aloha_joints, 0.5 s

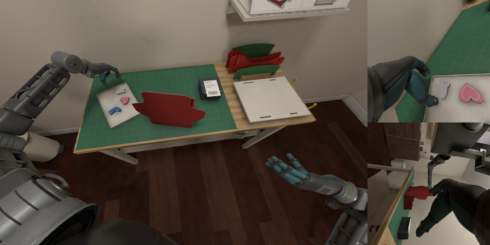R joints 2 34 15 110 119 -90 -125, 441 -246 158, 58 72 -37, -66 69 31, 96, tips 15 -12 123, 21 106 124, 4 106 125, -13 107 122. L joints -21 74 26 91 77 -57 -3, 492 624 88, 1 1 -100, -100 -6 -1, 70, tips 15 -4 124, 24 -89 126, 7 -89 126, -10 -41 66. Torso joints 267. Base. Camera 215 29 611, 39 20 -90, 46 -89 0
[-0.364, 1.297, 0.456, 1.584, 1.345, -0.996, -0.060, 0.73, 0.015, -0.004, 0.124, 0.024, -0.089, 0.126, 0.007, -0.089, 0.126, -0.010, -0.041, 0.066, 0.030, 0.595, 0.260, 1.924, 2.078, -1.564, -2.181, 1.00, 0.015, -0.012, 0.123, 0.021, 0.106, 0.124, 0.004, 0.106, 0.125, -0.013, 0.107, 0.122, 0.267, 0.000, 0.000, 0.000]

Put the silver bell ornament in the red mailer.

[-0.338, 1.281, 0.335, 1.554, 1.315, -0.895, -0.041, 0.73, 0.015, -0.004, 0.124, 0.024, -0.089, 0.126, 0.007, -0.090, 0.126, -0.010, -0.041, 0.065, 0.030, 0.595, 0.259, 1.924, 2.078, -1.564, -2.181, 1.00, 0.015, -0.012, 0.123, 0.021, 0.106, 0.124, 0.004, 0.106, 0.125, -0.013, 0.107, 0.122, 0.267, 0.000, 0.000, 0.000]
